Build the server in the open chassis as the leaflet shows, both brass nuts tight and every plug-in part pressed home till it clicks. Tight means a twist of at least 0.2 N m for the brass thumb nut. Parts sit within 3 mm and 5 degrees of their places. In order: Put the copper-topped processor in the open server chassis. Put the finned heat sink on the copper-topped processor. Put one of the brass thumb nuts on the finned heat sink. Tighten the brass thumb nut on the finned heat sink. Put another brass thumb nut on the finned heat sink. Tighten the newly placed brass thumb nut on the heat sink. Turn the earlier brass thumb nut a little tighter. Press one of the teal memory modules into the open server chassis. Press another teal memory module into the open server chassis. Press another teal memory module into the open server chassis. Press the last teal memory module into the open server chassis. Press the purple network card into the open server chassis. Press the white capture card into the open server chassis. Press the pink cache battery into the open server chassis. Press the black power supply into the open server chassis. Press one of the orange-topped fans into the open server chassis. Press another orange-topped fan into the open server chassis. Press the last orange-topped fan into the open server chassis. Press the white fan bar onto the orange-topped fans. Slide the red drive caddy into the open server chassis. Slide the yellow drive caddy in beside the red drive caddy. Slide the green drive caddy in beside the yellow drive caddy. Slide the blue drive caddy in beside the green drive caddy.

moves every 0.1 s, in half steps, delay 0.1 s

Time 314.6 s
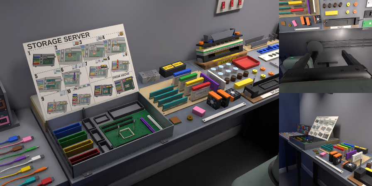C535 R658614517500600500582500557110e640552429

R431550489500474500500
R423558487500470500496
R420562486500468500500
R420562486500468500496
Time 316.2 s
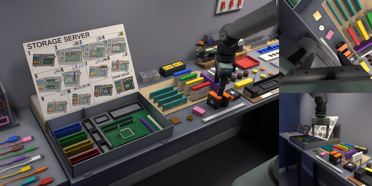C535 R588669505500600500500500600078e627556441

R420562486501468502500
R419562487501468502496
R419562487500468500500
R420562486500468500496
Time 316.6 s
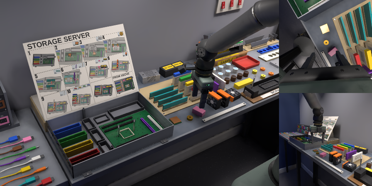C535 R570683502500600500476500597070e617562453

R428558488501472502500
R436552489501474502497
R451544491500480500500
R469536495500490500500
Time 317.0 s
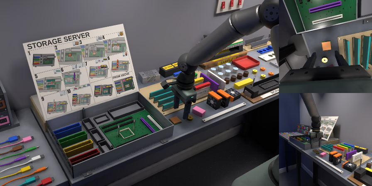C535 R554695499500600500455500589063e606570462

R487524498501496502500
R497510499501498502500
hold
hold
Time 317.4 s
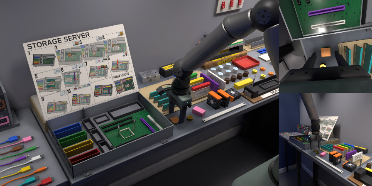C535 R552700499500600500452500588063e602574464

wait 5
R498508501
R498518501
R498520501
R501514502
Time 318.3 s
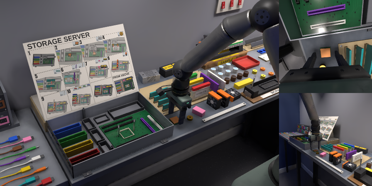C535 R552702499500600500452500588063e601575465

R501508502
R500502500
hold
R500500500500500500460
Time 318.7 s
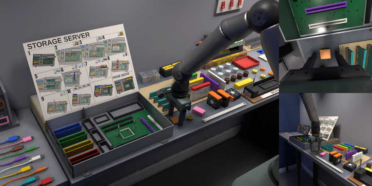C535 R552704499500600500452500588063e600576466

R500500500500500500460
R500500500500500500460
R500500500500500500490
R500500500500500500490
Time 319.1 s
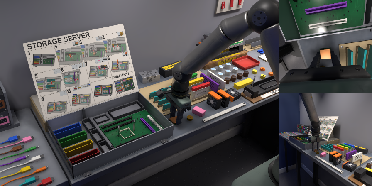C535 R552704499500600500452500588035e600576466

R500500500500500500490
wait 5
R500478500
R500454500
R499432498
R495420496
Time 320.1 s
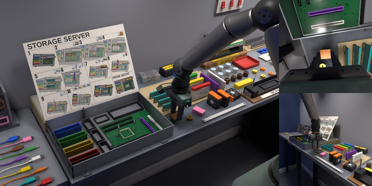C535 R552697499500600500452500588035e602573464

R483414482
R466420465499498498500
R446448446
R431476433500496500500
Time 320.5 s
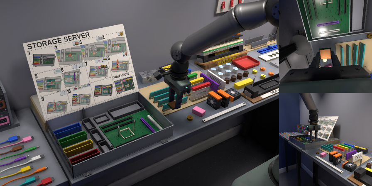C535 R546679494500600500452500587035e607566455

R420492433
R413500442498496501500
R405504456498496501500
R400504468500496500500
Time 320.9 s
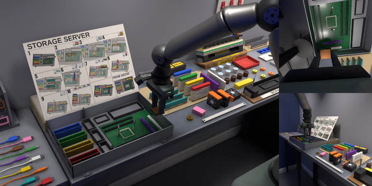C535 R528677480500600500449500586035e599568452

R403510480
R410522488501498502500
R430538492
R453550495500498500500
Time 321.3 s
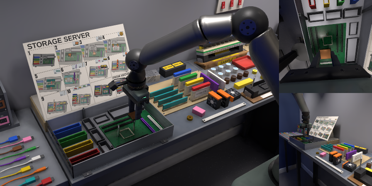C535 R507681475500600500447500585035e585578453

R475560501
R489564502
R497554499
R499542498
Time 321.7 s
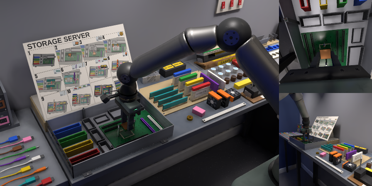C535 R502694475501600500447501585035e576587456

R500524500
hold
hold
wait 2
R500502500501500502500
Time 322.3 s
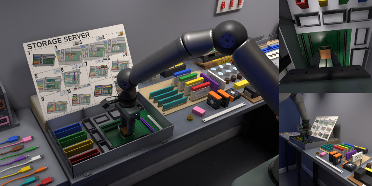C535 R502699475500600500447500585035e574589456

R499506498
R499510498
R500510500
R500510500
